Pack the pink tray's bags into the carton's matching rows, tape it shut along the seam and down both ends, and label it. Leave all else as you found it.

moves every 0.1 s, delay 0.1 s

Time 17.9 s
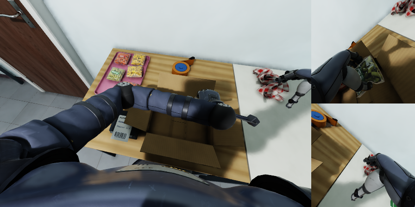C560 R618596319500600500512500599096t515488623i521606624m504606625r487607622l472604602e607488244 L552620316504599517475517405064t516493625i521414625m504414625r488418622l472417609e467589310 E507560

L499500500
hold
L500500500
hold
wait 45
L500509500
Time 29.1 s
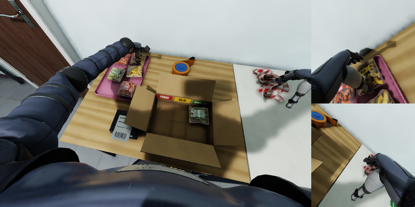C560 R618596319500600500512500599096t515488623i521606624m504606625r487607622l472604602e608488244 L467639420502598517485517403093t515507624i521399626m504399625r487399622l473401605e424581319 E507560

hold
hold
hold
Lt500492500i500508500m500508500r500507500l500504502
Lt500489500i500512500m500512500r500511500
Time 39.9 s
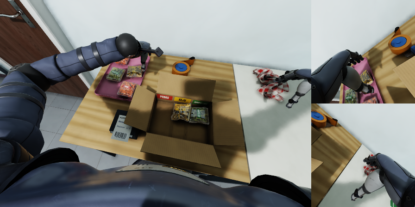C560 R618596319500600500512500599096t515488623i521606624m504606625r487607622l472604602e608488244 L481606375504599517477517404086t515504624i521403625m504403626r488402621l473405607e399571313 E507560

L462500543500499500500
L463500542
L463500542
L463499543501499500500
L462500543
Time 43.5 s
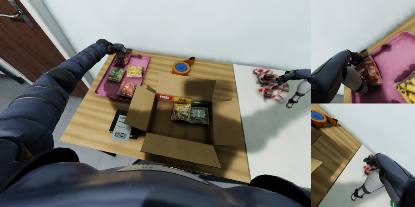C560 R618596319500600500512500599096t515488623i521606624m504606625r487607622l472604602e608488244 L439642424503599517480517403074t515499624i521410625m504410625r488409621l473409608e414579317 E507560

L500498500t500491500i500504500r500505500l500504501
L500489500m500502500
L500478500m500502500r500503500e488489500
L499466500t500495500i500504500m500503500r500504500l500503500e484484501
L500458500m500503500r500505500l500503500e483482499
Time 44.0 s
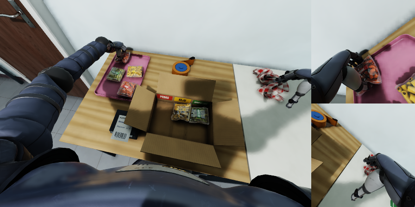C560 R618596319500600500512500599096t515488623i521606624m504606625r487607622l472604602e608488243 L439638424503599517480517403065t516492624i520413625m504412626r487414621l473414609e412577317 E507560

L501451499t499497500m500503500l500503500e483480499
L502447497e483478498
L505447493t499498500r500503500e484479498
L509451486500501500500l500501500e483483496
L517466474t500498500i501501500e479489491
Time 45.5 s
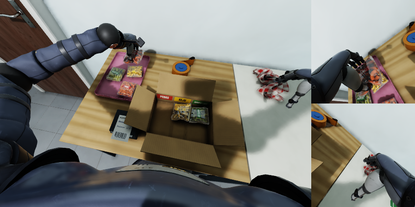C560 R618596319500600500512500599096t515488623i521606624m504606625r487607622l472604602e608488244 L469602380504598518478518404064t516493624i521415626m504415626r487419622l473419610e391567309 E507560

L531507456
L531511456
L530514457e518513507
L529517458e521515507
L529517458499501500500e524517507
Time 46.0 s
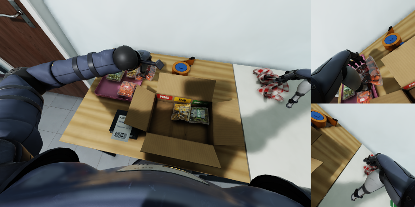C560 R618596319500600500512500599096t515488623i521606624m504606625r487607622l472604602e608488244 L485607357504598517477518404064t516493624i521415626m504415626r487419622l473419610e398573311 E507560

L530518458e528520506
L529518459e531521505
L528517460e533521504
L526516463500501500500e532519502
L520512471
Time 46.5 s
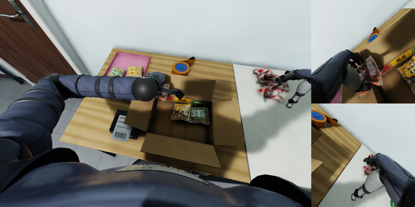C560 R618596319500600500512500599096t515488623i521606624m504606625r487607622l472604602e608488244 L501616334504598517476517404064t516493624i521415626m504415626r487419622l473419610e413584314 E507560

L513508480
L507504490
hold
hold
hold
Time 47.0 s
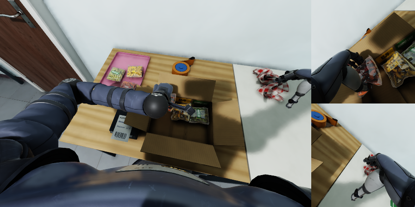C560 R618596319500600500512500599096t515488623i521606624m504606625r487607622l472604602e608488244 L507620325504598517476518405064t516493624i521415626m504415626r487419622l473419610e421589314 E507560

hold
hold
hold
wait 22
L500509499
L500520499
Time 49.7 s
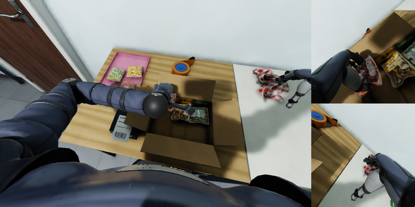C560 R618596319500600500512500599096t515488623i521606624m504606625r487607622l472604602e608488244 L507620325504598517475517405064t516493624i521415626m504415626r487419622l473419610e421589314 E507560

L499528500
L499531500e496509493
L500530500
L500525500
L500521500
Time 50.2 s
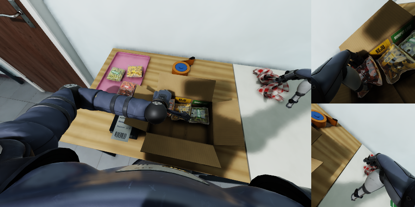C560 R618596319500600500512500599096t515488623i521606624m504606625r487607622l472604602e608488244 L507634325504599517475517405064t516493624i521415626m504415626r487419622l473419610e419593311 E507560

L500517499
L500510500
hold
hold
hold
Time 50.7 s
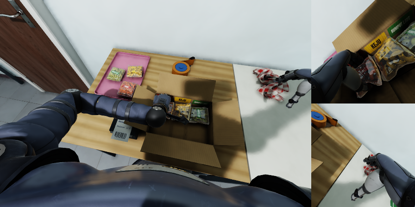C560 R618596319500600500512500599096t515488623i521606624m504606625r487607622l472604602e608488244 L507641325505598517475518405063t516493624i521415626m504415626r487419622l473419610e419596308 E507560

hold
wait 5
L499500498t499499500i500499500r500501500l500499500
L499498496t499503500i500496500m500495500r500495501l500494499
L499490496t499508500i500490500m500490500r500487500l500488498
L500480498t499509500i500489500m500489500r500485500l500488497e502491507
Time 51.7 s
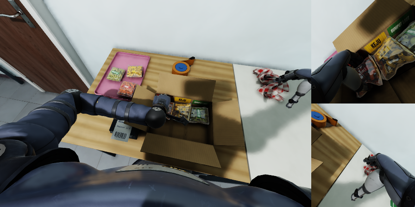C560 R618596319500600500512500599096t515488623i521606624m504606625r487607622l472604602e607488243 L507640324504598517475517405069t515496624i521412626m504412626r487416622l473415609e419596308 E507560

L500468499t500507500r500489499
L499461501l500495498
L491459508
L482461516499500501500e482476510
L470470525e468473504
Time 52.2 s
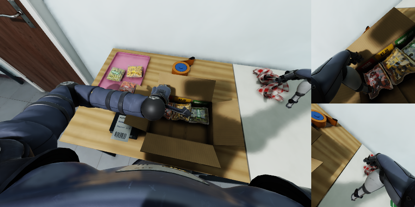C560 R618596319500600500512500599096t515488623i521606624m504606625r487607622l472604602e607488244 L504622326504599517475517405087t515504624i521403626m504403626r487402621l472402606e418591312 E507560

L463480532498500500500e457474496
L459484535498500500500
L459484535498500501500
L460485534498500501500
L460486534498500500500
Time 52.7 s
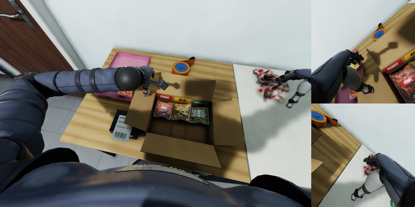C560 R618596319500600500512500599096t515488623i521606624m504606625r487607622l472604602e608488244 L485611343503599513475513404087t515504624i521403626m504403626r487402621l472402606e398577310 E507560

L459487535498500500500e468477483
L459489536498500501500
L458492536497500501500
L458495536497500501500
L458497536497500501500
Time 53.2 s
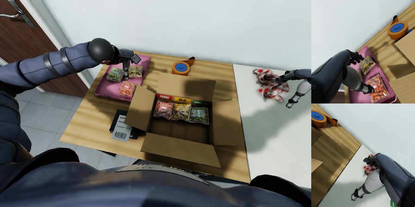C560 R618596319500600500512500599096t515488623i521606624m504606625r487607622l472604602e608488244 L463606362502600508475508404087t515504624i521403626m504403626r487402621l472402606e382567302 E507560

L458499536496500501500
L459501536496500501500
L460505535497500501500
L465516531498500501500e500500500
L471525525e502504501
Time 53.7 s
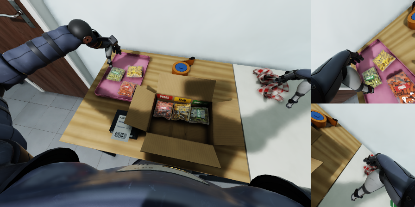C560 R618596319500600500512500599096t515488623i521606624m504606625r487607622l472604602e608488244 L441607380500600501474501403087t515504624i521403626m504403626r487402621l472402606e378563298 E507560

L481527516499500500500e502505501
L490522508
L496512503
hold
hold
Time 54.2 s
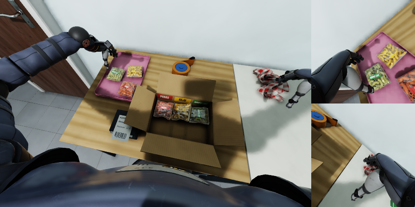C560 R618596319500600500512500599096t515488623i521606624m504606625r487607622l472604602e608488243 L434617387500600500474500403087t515504624i521403626m504403626r487402621l472402606e379565299 E507560

hold
L500510500t500506499i500493499m500493499r500493500l500495497
L501521501500499500500
L501532502m500494500
L501537503500499500500
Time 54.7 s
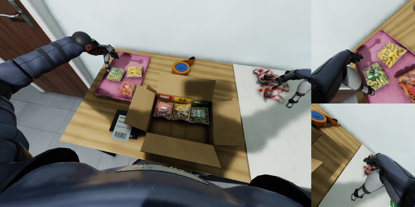C560 R618596319500600500512500599096t515488623i521606624m504606625r487607622l472604602e608488244 L434623387500600500475500403096t515509624i521396625m504397625r487396622l472398603e380567299 E507560

L501536502
L500531501
L500525500
L500520499
L500511499
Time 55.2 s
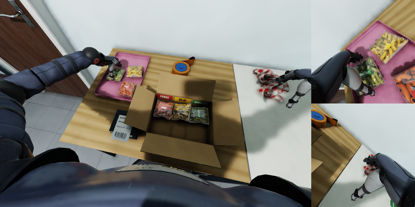C560 R618596319500600500512500599096t515488623i521606624m504606625r487607622l472604602e608488244 L434640387500600500476500403096t515510623i521396625m504395625r487395621l472397603e383574299 E507560

L500504500
hold
hold
Lt500492501i500507501m500504500r500504500l500501501
Lt500485501i500515501m500512500r500512500l500507504
Lm500512500r500512500
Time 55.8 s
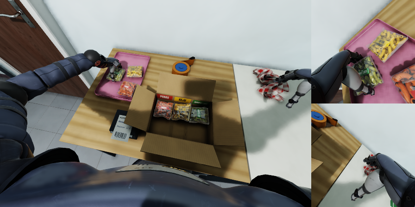C560 R618596319500600500512500599096t515488623i521606624m504606625r487607622l472604602e607488244 L434642387500600500476500403092t515506624i521400625m504398625r487398622l472397603e384575299 E507560

Lt500495500i500504500m500511500r500510500l500508504
Lt500496500i500504500m500505500l500504502
Li500501500m500499500r500505500l500506502
Lt500491500i500503500m500499500r500504500
Lt500490500i500503500m500501500l500504501
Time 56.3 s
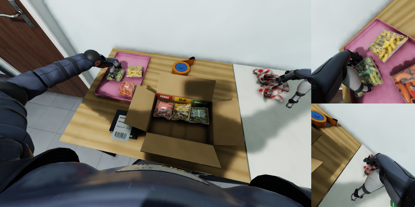C560 R618596319500600500512500599096t515488623i521606624m504606625r487607622l472604602e607488244 L434642387500600500476500403074t516498624i521409625m504408625r487410621l472409609e384575299 E507560

L500498500t500491500
L500489500t500492500i500504500m500503500r500503500l500502500
L500477500i500504500m500503500r500504500l500503500
L500465500t499496500r500504500e493484500
L501456500m500502500r500504500l500503500e493480501
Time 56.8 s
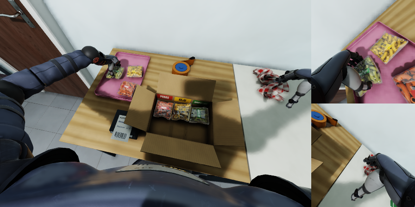C560 R618596319500600500512500599096t515488623i521606624m504606625r487607622l472604602e608488243 L434636387500600500476500403064t516490624i521412625m504411625r487414621l472414609e383573299 E507560

L501449499t499498500
L503446497r500503500
L508447493
L515452488t500498500i500501500
L526467478
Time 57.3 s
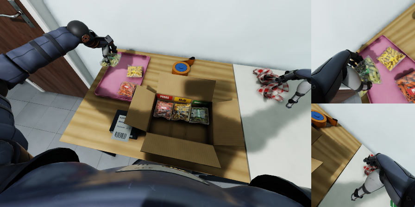C560 R618596319500600500512500599096t515488623i521606624m504606625r487607622l472604602e608488244 L437609385500600500476500403064t515491624i521413625m504412626r487417622l472416609e379564299 E507560

L536484470
L542495465t500498500e505498506
L543499464
L543500464
L543501464t499498500
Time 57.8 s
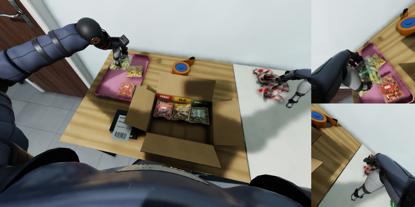C560 R618596319500600500512500599096t515488623i521606624m504606625r487607622l472604602e608488244 L456602369500600500476500403064t516492624i521413625m504412626r487417622l472416609e381561302 E507560

L543500465
L542500465
L542500465
L543500464t500498500e532506521
L543500464e537504522
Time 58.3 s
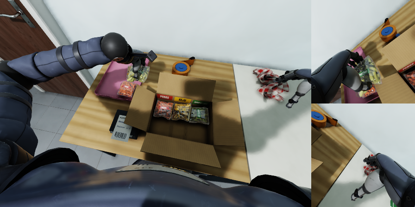C560 R618596319500600500512500599096t515488623i521606624m504606625r487607622l472604602e608488244 L479602350500600500476500403065t515492624i521413625m504412626r487417622l472416609e392566310 E507560

L543500464
L543500464
L543500464
L542502465
L542506465e553505511
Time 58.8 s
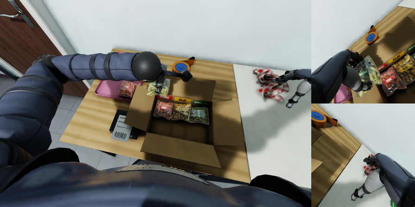C560 R618596319500600500512500599096t515488623i521606624m504606625r487607622l472604602e608488244 L502602331500600500476500403065t515492624i521413625m504412626r487417622l472416609e414570321 E507560

L542510465e553493511
L541513465500501500500e553481510
L540516466e554478506
L540517466e555490499
L540518466e554512490
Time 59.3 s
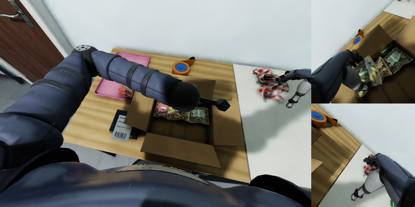C560 R618596319500600500512500599096t515488623i521606624m504606625r487607622l472604602e607488244 L524609312500600500475500403065t515492624i521413625m504412626r487417622l472416609e443565326 E507560

L539518466e551522484
L538517468
L535515470
L528512477e532516481
L519508484e520519483
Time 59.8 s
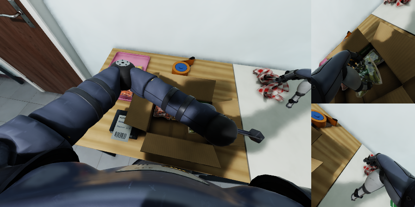C560 R618596319500600500512500599096t515488623i521606624m504606625r487607622l472604602e607488244 L544618295500600500475500403065t515492624i521413625m504412626r487417622l472416609e469572318 E507560

L509504492e509513490
hold
hold
hold
L500500500
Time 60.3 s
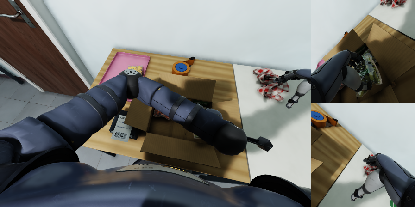C560 R618596319500600500512500599096t515488623i521606624m504606625r487607622l472604602e608488244 L547620292500600500475500403065t515492624i521413625m504412626r487417622l472416609e474578313 E507560

hold
hold
hold
hold
hold
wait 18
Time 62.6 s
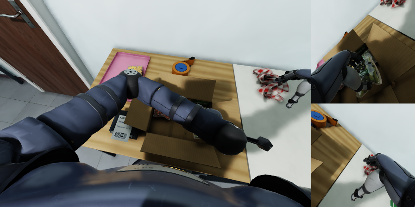C560 R618596319500600500512500599096t515488623i521606624m504606625r487607622l472604602e608488244 L547620292500600500475500403065t515492624i521413625m504412626r487417622l472416609e474578314 E507560

hold
hold
L500509500e498511496
L500520500e495523491
L499529500e492532487
L499531500e490534484
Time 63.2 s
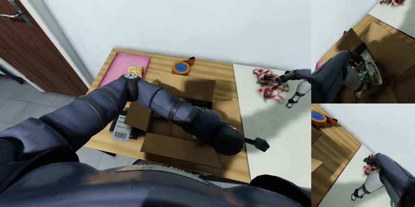C560 R618596319500600500512500599096t515488623i521606624m504606625r487607622l472604602e608488244 L547624293500600500475500403065t515492624i521413625m504412626r487417622l472416609e473582312 E507560

L499529500e490531484
L500525500e491526485
L500521500e493523486
L500517499e494519487
L499510500e496511491
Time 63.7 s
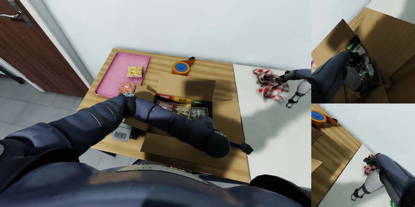C560 R618596319500600500512500599096t515488623i521606624m504606625r487607622l472604602e608488244 L547638293500600500475500403065t515492624i521413625m504412626r487417622l472416609e469597304 E507560

hold
hold
L500500500
hold
hold
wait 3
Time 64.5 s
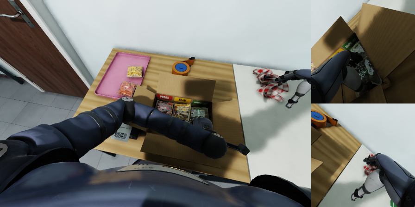C560 R618596319500600500512500599096t515488623i521606624m504606625r487607622l472604602e608488244 L547641293500600500475500403065t516492624i521413625m504412626r487417622l472416609e467600302 E507560

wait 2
L500500502t499499500i500499500m500499500r500499500l500499500e500503498
L501498504t499504500i500496500m500496500r500494500l500494499e499505496
L500490503t500510500i500491500m500492500r500488500l500491498e500505495
L500480502t500510500i500491500m500492500r500487500l500490498e503500498
L500470500t500508500e507494503
L499462501t500503500i500498500e509484510
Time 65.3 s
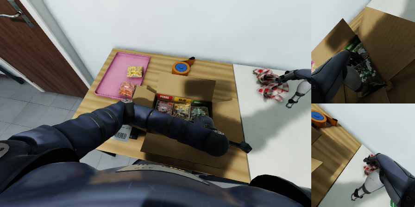C560 R618596319500600500512500599096t515488623i521606624m504606625r487607622l472604602e608488244 L547637294500600500475500403081t515501624i521405625m504405626r487406622l472406607e467602301 E507560

L493459509l500498499e503478517
L485460518500499500500e494470527
L475470529500498501500e480463535
L468479537500498501500e467458537
L465484540500498500500e458454535
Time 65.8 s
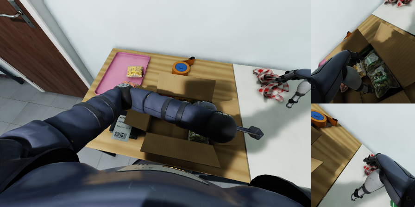C560 R618596319500600500512500599096t515488623i521606624m504606625r487607622l472604602e607488244 L542617301500600500476500403087t515504624i521403625m504403626r487402622l472402606e465588312 E507560

L465485540500498500500e456452530
L466485540500498500500e456458521
L466485540500498500500e455472512
L466487540500497500500e456485505
L465489541500497500500e456489501
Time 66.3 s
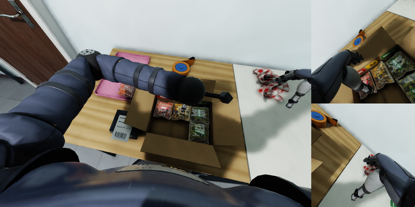C560 R618596319500600500512500599096t515488623i521606624m504606625r487607622l472604602e608488244 L523609322500600500480500402087t515504624i521403625m504403626r487402622l472402606e442567325 E507560

L465492541500497500500e457491498
L464495541500497500500e459493495
L464498541500496500500e462495493
L464499542500496500500e466496492
L465500542500496500500e470501491
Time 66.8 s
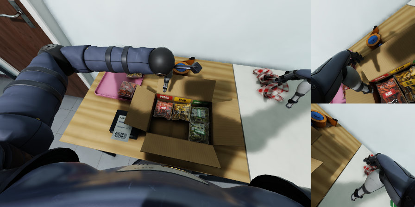C560 R618596319500600500512500599096t515488623i521606624m504606625r487607622l472604602e608488244 L505606344500600500486500401087t515504624i521403625m504403626r487402622l472402606e420563324 E507560

L465500542500496500500
L464500541500496500500
L464499542501496500500
L465500542501496500500
L465500541500496500500
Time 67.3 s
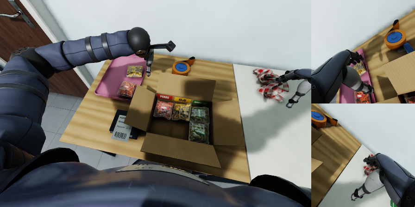C560 R618596319500600500512500599096t515488623i521606624m504606625r487607622l472604602e608488244 L486605367500600500493500400087t515504624i521403625m504403626r487402622l472402606e406562319 E507560

L465502541500496500500
L465505540501497501500e491495496
L469516535501497500500
L476524529501498500500
L485527518
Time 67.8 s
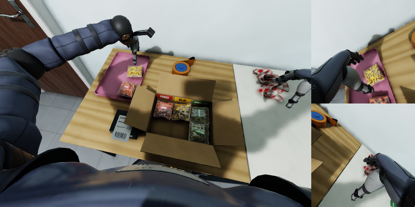C560 R618596319500600500512500599096t515488623i521606624m504606625r487607622l472604602e608488244 L468608388500600500499500400087t515504624i521403625m504403626r487402622l472402606e401561317 E507560

L492522509
L497513503
hold
hold
hold
